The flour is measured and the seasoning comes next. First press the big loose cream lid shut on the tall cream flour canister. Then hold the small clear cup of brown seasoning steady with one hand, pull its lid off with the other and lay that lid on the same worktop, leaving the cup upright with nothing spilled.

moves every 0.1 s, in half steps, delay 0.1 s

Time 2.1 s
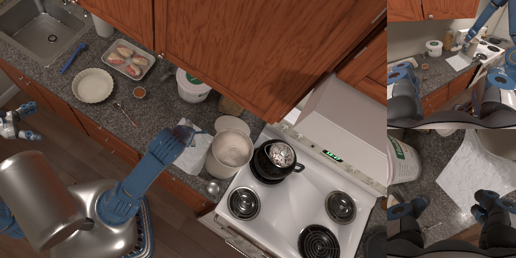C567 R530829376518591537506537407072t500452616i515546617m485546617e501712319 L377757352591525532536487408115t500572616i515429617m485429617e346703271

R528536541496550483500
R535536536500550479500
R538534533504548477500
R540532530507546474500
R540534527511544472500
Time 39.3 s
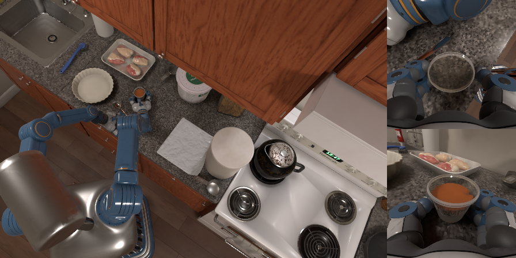C567 R460877450481519596598493521054t500462616i515539618m485536617e460796368 L437876401564577506509500400067t500546616i516457617m485457617e369782351

Rt500492500i500507500m500507500 Lt500506500i499493500m500493500
Rt500498500i500502500 Lt500510500i499488500m500488500
Li499491500m499487500
Lt500505500m499488500
Rt500501500 Lt500501500i500499500
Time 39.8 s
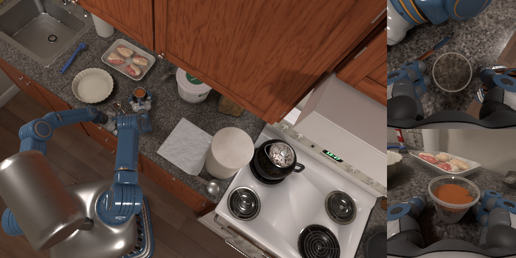C567 R460877450481519596598493521079t500448616i515550618m485549617e460796368 L437876401564577506509500400084t500554616i515448618m486448617e369782351

Lm499495499
hold
Lm499500499
Lm500504500
Lm500505501
R500498494 L498494499m500505501
R505494476 L487478497m500504501
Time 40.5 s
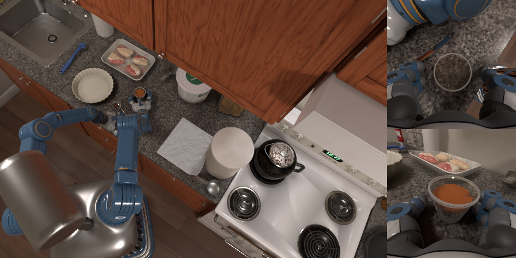C567 R460877450481519596598493521079t500449616i515550618m485549617e460796368 L437876401564577506509500400088t500556616i515447618m485443617e369783351

R508490457 L476460495
R509486447 L474446488
R509478444 L476440476
R511464445e496454505 L483436461
R511450445e492442503 L488434450
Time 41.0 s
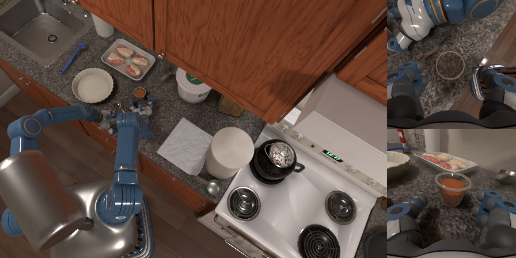C567 R462874439481519596598493521079t500449616i515550618m485549617e460789369 L432865398564577506509500400087t500555616i515447618m485446618e362771350

R509440444 L491434444
R508438448 L494438447
R507450458 L496450456
R507464471 L497466470
R503482487 L499484486
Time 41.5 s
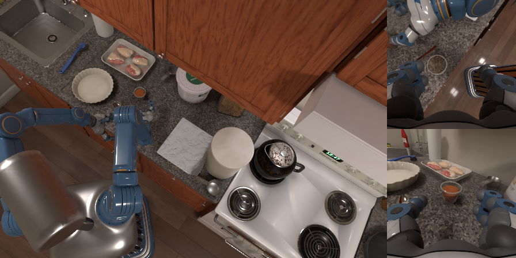C567 R465859424481519596598493521079t500449616i515550618m485549617e460773369 L429848385564577506509500400086t500555616i515447618m485447618e354752343

hold
hold
hold
hold
hold
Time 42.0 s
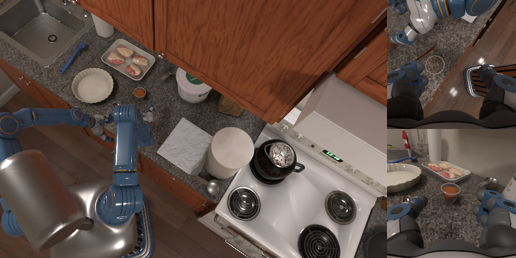C567 R466857423481519596598493521079t500449616i515550618m485549617e460771369 L429846383564577506509500400086t500555616i515447618m485447618e354750342

hold
hold
hold
hold
hold
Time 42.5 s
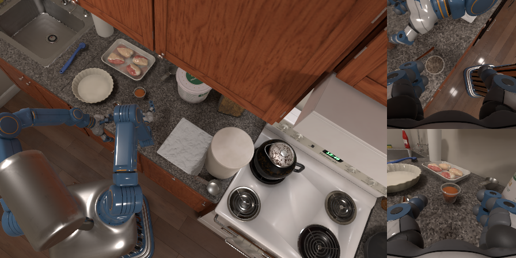C567 R466857423481519596598493521079t500449616i515550618m485549617e460771369 L429846383564577506509500400086t500555616i515447618m485447618e354750342

hold
hold
hold
hold
hold
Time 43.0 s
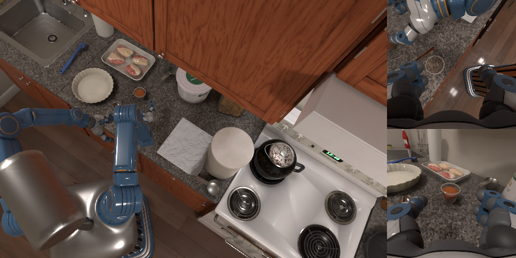C567 R466857423481519596598493521079t500449616i515550618m485549617e460771369 L429846383564577506509500400086t500555616i515447618m485447618e354750342

done
